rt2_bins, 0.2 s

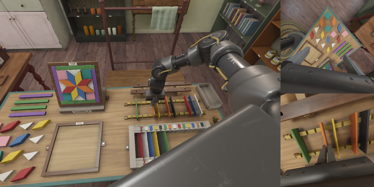R 507 -300 78, 1 1 -100, -39 -92 -1, 5. L 642 518 433, -1 -2 -100, 99 12 -1, 110. Camera 142 5 804, 52 -30 -80, -46 -89 3

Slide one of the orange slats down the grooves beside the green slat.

0 99 127 142 143 118 129 255 127 128 127 129 130 128 0
